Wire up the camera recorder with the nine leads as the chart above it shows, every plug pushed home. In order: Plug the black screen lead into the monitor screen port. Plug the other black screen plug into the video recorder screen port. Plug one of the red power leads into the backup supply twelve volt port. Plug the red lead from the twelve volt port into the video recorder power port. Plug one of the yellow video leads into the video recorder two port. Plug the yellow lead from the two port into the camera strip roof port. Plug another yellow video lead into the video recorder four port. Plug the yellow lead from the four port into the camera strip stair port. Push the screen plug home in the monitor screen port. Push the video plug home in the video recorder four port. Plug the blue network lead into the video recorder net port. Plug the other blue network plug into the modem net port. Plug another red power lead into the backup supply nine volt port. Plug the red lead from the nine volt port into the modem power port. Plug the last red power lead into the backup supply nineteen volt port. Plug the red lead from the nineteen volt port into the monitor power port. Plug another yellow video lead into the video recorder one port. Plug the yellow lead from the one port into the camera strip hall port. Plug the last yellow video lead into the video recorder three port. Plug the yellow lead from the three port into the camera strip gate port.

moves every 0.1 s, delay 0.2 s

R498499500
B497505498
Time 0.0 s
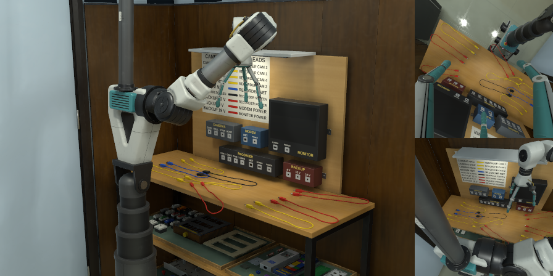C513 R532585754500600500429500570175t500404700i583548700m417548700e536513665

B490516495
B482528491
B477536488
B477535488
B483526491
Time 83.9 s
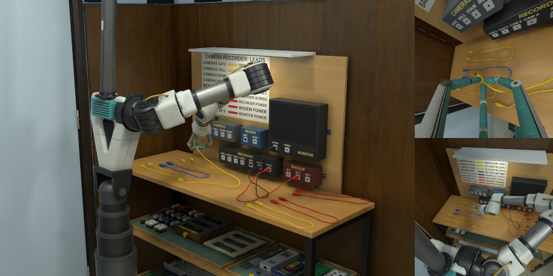C513 R487645818489571569511570430007t500486700i507503699m492503699e540555702

R508518510501525499500e499526535
R508518511501525499500e497524538
R509518512501524499500e494523539
R510519513500524500500e492520540
R512518514500524500500e487515542
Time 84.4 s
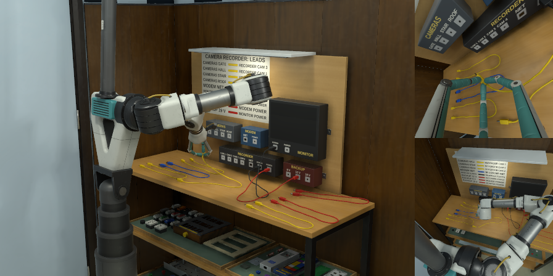C513 R494655823518571568482571432007t500486700i507503699m492503699e540568721

R514516517500524499500e486510542
R516513520500524499500e484512540
R520512523500523499500e486514534
R524509526500521500500e486514529
R524506525500515500500
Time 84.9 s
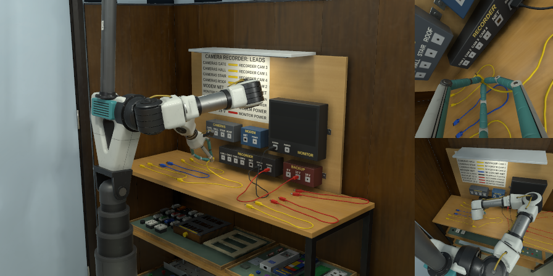C513 R502663830541571557458571443007t500486700i507503699m492503699e534574739

R521503522
R516501516
R510500509
R504500505
R501499502
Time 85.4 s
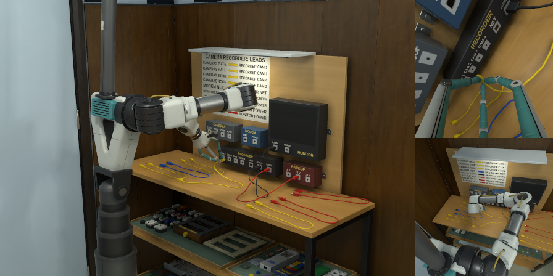C513 R512666839550571549449570450007t500486700i507503699m492503699e531577744

R500499501
hold
hold
hold
R499500501500502500500
R499500502500503500500
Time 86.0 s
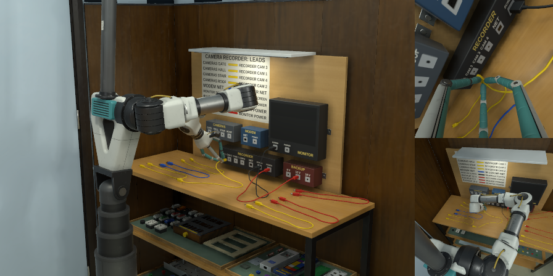C513 R514666840550571550449570450007t500486700i507503699m492503699e531578743

R499500503
R500500503
R503499504
R506499507
R509497510
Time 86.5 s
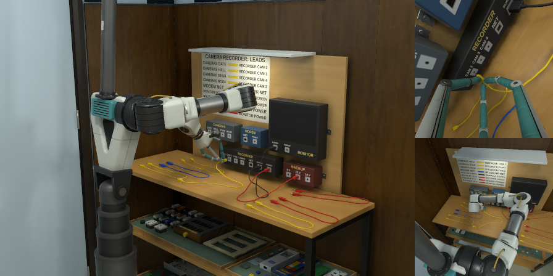C513 R514666841551571548448570452007t500486700i507503699m492503699e531578745

R511495512500500499500
R513492513e499496501
R514491514
R512493511i492494497m508494497
Ri492489497m508490497
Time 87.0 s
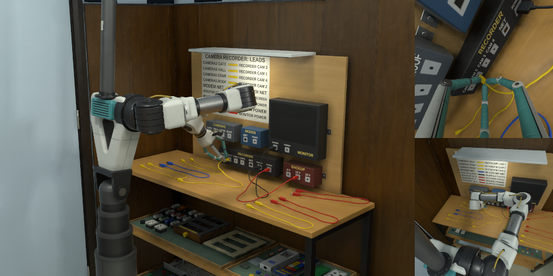C513 R518665845551571548448570451014t500486700i507511699m492510699e530577745

Ri493493498m508491497
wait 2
R506498505i492491497
hold
Ri494493498m506492498
R503500502i498497499m502497499
R499502499t500499500i501500500m499500500
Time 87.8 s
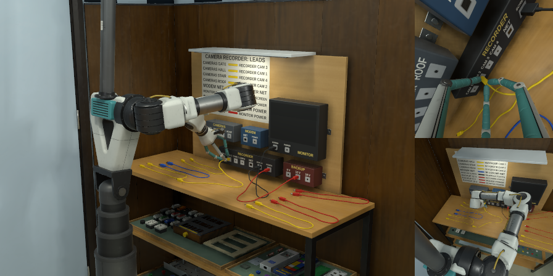C513 R519664846551572548448570451016t500486700i508513700m493513700e530577745

R496503496t500499500
R492501493t500501500
R487494488t500501500
R482485483501499499500
R477476478501493499500i501499500m500499500e508482483
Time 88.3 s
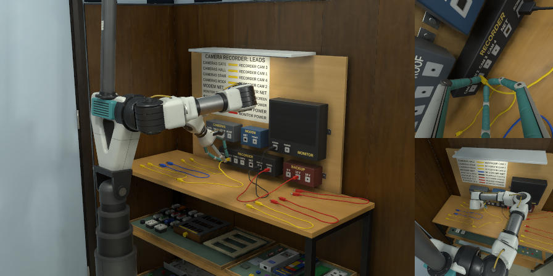C513 R517664844552571548448571451017t500486700i509513700m491513700e531577745

R474472474500485500500i502497500m498497500e511477473
R474470472499480500500i502495500m498496500e515474463
R475471472499477500500m498496500e516478457
R476472475500477500500i501497500e515480455
R478473477500476500500e514482452
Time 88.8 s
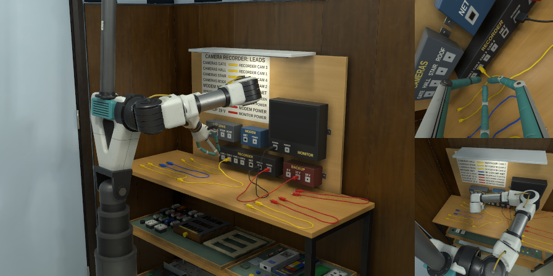C513 R506653833541570558460571442015t500486700i512509700m489509700e535568733

R479475478500476500500m500499500e511483452
R480477478499476500500
R481480478499476500500
R481483477499476500500
R481488475500476500500e506495449
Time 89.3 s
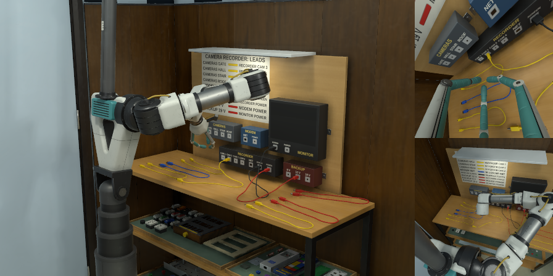C513 R497643825520570568482571432015t500486700i512507700m488507700e539561717

R482492473500476501500e503498451
R483499472500476501500e502502453
R485505472500476501500e501506456
R488512472500476500500
R490517473500476500500
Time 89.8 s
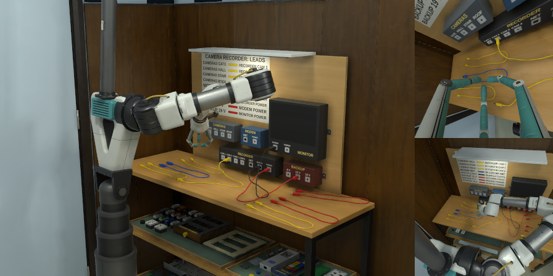C513 R487640812491571570510571430015t500486700i512507700m488507700e541559693

R491522474500476500500
R493527475500476500500
R492531476500476500500
R491535476500476500500
R488538481501479500500
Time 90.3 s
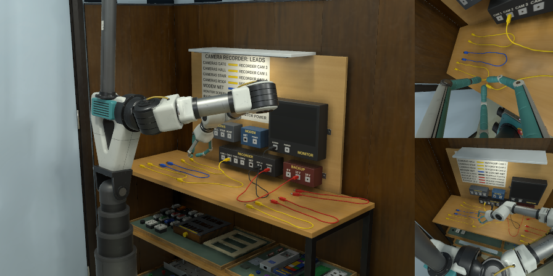C513 R482651799467571562534570437015t500486700i512507700m488507700e543571679

R487540488501483500500
R487536497
R488530503500495500500
R491520505
R494512505e501505509
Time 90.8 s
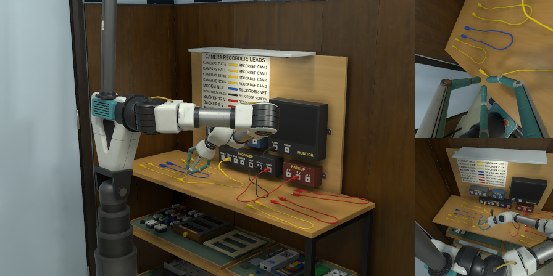C513 R477667794454571553547571447015t500486700i512507700m488507700e544586679

R496505503
R497501502
hold
hold
R493504508
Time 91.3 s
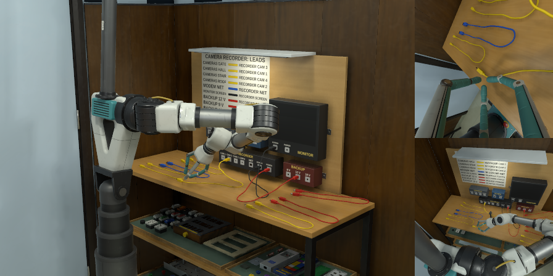C513 R476671796454571553547571447015t500486700i512507700m488507700e544587682

R487508516
R483514522
R484516521
R487516516500500500500
R491513510
R495508505
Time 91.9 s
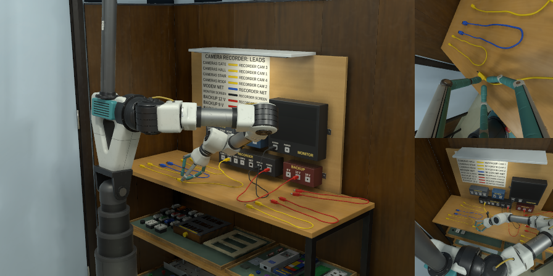C513 R471676803453571553547571447015t500486700i512507700m488507700e545588695

hold
R498502500
Rm499503501
Ri501504501m499504501
Ri495499501m506499501
Ri486496496m514496496
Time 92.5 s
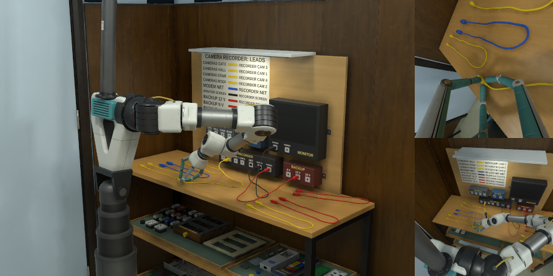C513 R470678804453571553547571447012t500486700i511504699m489504699e545590697

Ri488496496m512497496
Ri491500497m508500497
Ri491501498m508502498
Ri492502498
hold
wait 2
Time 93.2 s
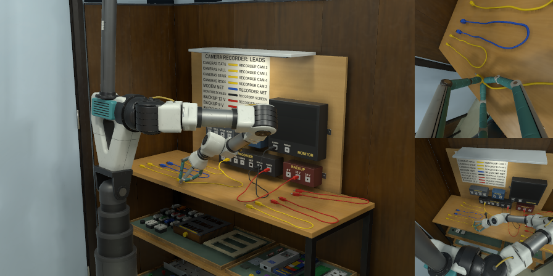C513 R469679804453571553547571447007t500486700i508502699m493502699e545590697

hold
R498490500
R498479500500501500500
R497465499500507500500i492499497m508500497
R496458497500513500500m508498497e499458494
R495457497500517500500e498460493
R495460497499519500500e498475490
R497462499499521500500
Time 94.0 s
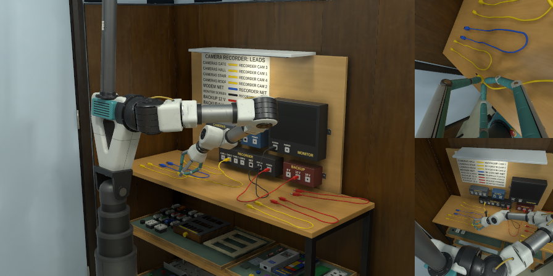C513 R469667804459570558541571443008t500486700i508504699m492504699e545576696

R499463501499522500500
R502464503500524500500
R506465506500524500500
R509468509500525499500e499489515
R511472512500524499500e497487522
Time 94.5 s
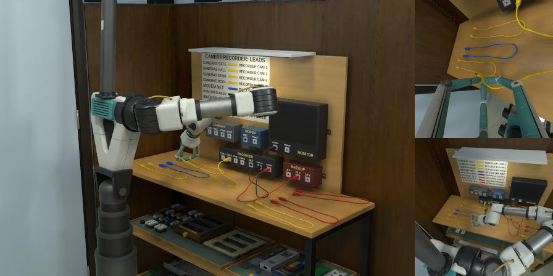C513 R471651805479571568521571432008t500486700i508504699m492503699e544572695

R514477515500524500500e497488524
R516480517500524500500e495489528
R518485519500524500500e496491530
R519488521500524499500e493492535
R520491522500524499500e492493536
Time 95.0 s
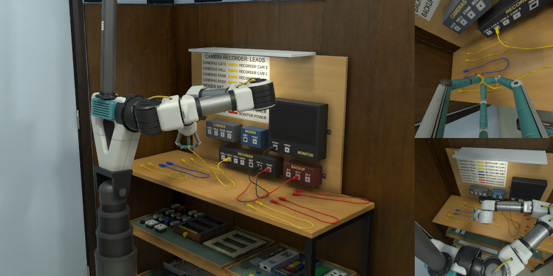C513 R479640811505571570495571429008t500486700i508504699m492503699e542567708

R521492523500524499500
R522495524500524500500
R524496525500524500500
R525498527500524499500
R527498529500524499500e486499535
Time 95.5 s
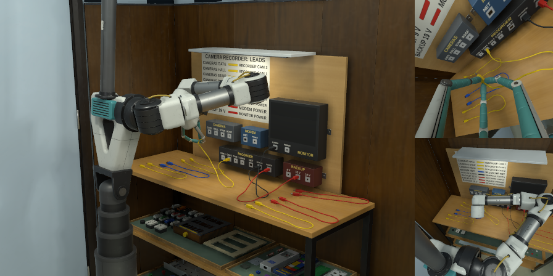C513 R491637821530571564470570436008t500486700i508504699m492503699e538565724

R529499531501522499500
R531500532501519499500
R529502529500514499500
R526502526
R519501519
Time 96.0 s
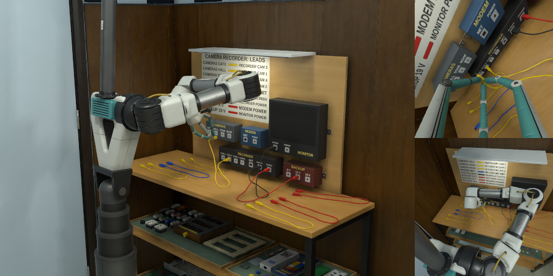C513 R506637833549571550451571449008t500486700i508504699m492503699e532566738

R512500512501500500500
R506499506
R502499503
hold
hold
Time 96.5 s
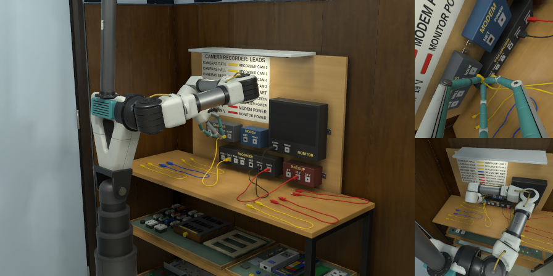C513 R513637840551571548448571452008t500486700i508504699m492503699e532568739

hold
R499499500
R500500502500499500500
R501501503
R501501503499499500500
R501500502
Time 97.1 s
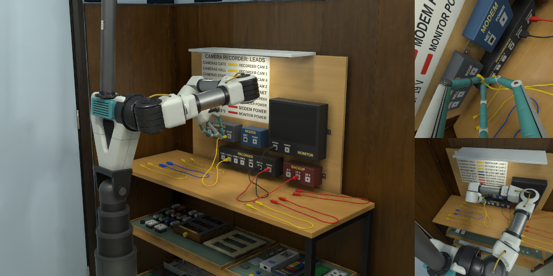C513 R514638841551571549449571451008t500486700i508504699m492503699e533568739

R503499504500499500500
R506498507
R510497510e500498499
R511495512500501499500e499499502
R513492514e499498502
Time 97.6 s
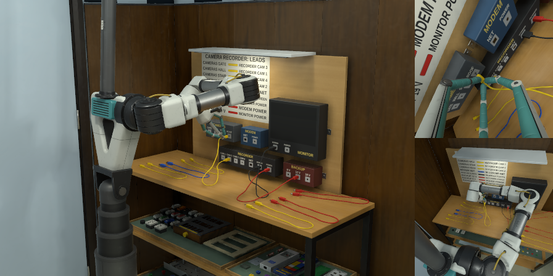C513 R516638843550571549449570450008t500486700i508505699m492504699e533568738

R513491514e499500502
R512493512501500499500i492493497m508493497e500500500
Ri493489497m508489497e501499498
Ri492490497m508490497
Ri493492498m508490497
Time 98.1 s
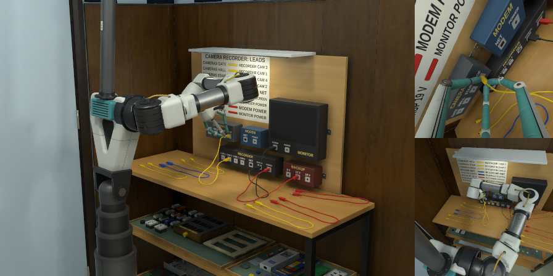C513 R519636846550572548449570450016t500486700i508513699m493512699e532568739

hold
hold
hold
R503500502i496495499m504494499
R500502499i500499500m500499500
R497503496i501500500m499500500
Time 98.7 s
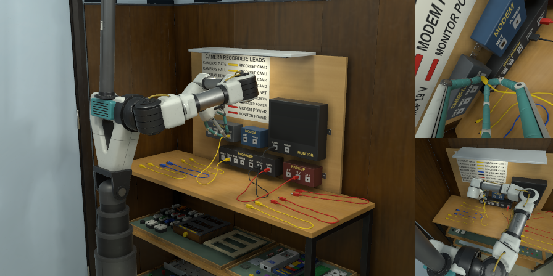C513 R519636846550572549449570450017t500486700i509514700m493513699e532567739

R493501493
R487495489
R481486484i499500500m501501500
R473478477500498500500
R470476469500495500500i501496500m498497500
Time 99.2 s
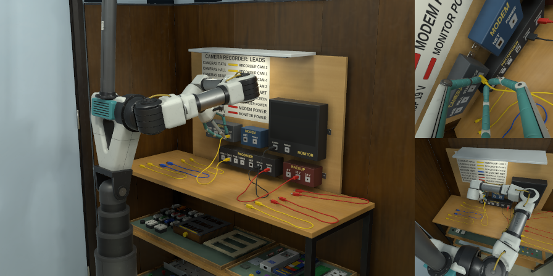C513 R517636844551571549449571451018t500486700i510514700m492513700e532566738

R476482457500490500500i502495500m497495500
R488491446500486500500i502495500m497495500e521495443
R504502438499482500500i501497500e527502420
R515508436499480500500e525512401
R523513436499479500500i500499500m500499500e518520387
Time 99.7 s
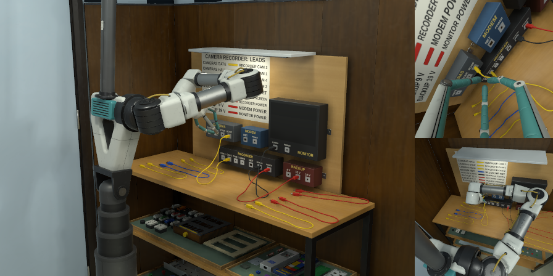C513 R507629829546570555455571446015t500486700i511509700m489508700e536562728

R526514437499478500500i500499500
R526514439499477500500
R526514441500476501500
R527514445500476501500
R528512448500477500500
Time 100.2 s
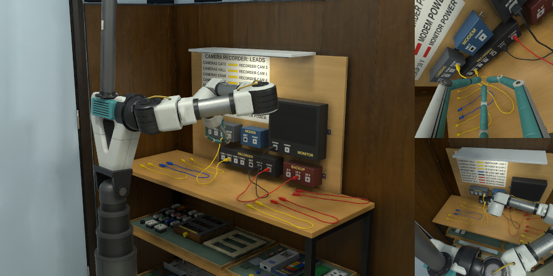C513 R517635799524571566477570433014t500486700i512507700m489507700e541573669

R527512450500478500500
R527512452501478499500
R528513451501477499500
R529514450501477499500
R530514448501476500500
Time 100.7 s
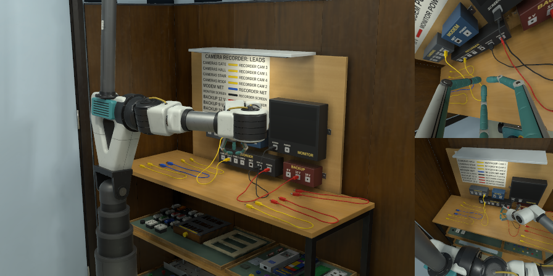C513 R528641776499571570501570429014t500486700i512507700m489507700e524585635

R530515446501476500500
R530515444501476500500
R530516444500476500500
R530517444500478499500
R530519444500479499500
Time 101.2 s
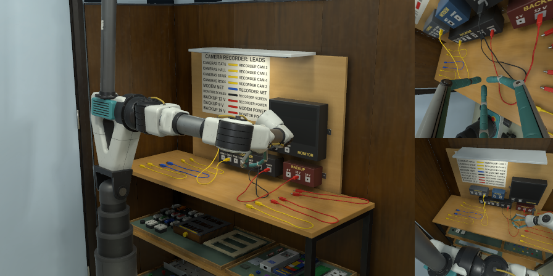C513 R541649751475571566525571434014t500486700i512507700m489507700e516587626

R529520444500481499500
R527521445500484500500
R523523452499489500500
R518525459
R509526474499497499500
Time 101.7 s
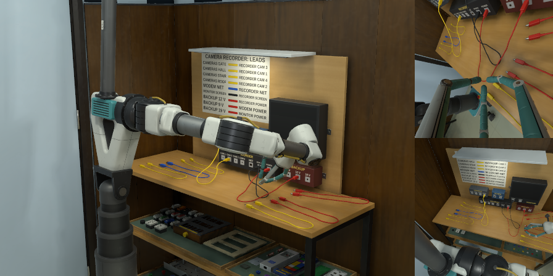C513 R552657728458570557542571444014t500486700i512507700m489507700e517587627

R501525490
R496521501
R495514504
R496507503
hold
